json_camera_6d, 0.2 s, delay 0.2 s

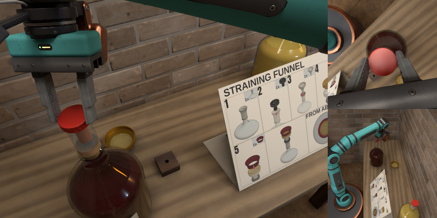R -142 8 348, 3 90 43, -99 -3 13, 48. Camera 619, -7 -71 -70
{"arm": {"position": [-0.142, 0.008, 0.348], "rotation": [-0.127, 0.435, -0.891, -0.991, -0.027, 0.129], "gripper": 0.048}}

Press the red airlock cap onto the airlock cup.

{"arm": {"position": [-0.141, 0.022, 0.358], "rotation": [-0.129, 0.387, -0.913, -0.991, -0.025, 0.129], "gripper": 0.042}}
